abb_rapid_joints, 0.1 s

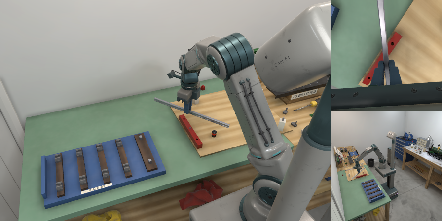R joints -29 28 -33 104 18 53 -46, 550 31 113, 0 0 -100, 57 -82 0, 10. Torso joints 508. Camera -251 472 846, 72 -30 -63, -40 -92 -1
MoveAbsJ [-28.9,28.4,-32.6,103.9,18.5,53.1,-46.4], vmax, fine, tool0;
g_MoveTo 9.6;
Set_torso [508.3];

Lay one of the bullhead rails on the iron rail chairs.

MoveAbsJ [-34.1,29.2,-32.0,102.4,18.4,53.8,-46.7], vmax, fine, tool0;
g_MoveTo 0.0;
